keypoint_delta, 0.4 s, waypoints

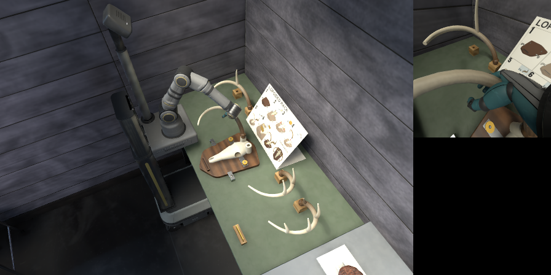R -5 1282 1140, -57 80 19, 66 30 69, 30, tips 23 23 103, 21 65 104, 4 66 103. Base. Camera 1460, -7 79 61, 100 9 0

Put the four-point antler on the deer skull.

R507490497479489478522509523t491479502i499511501m501511503 B500500500
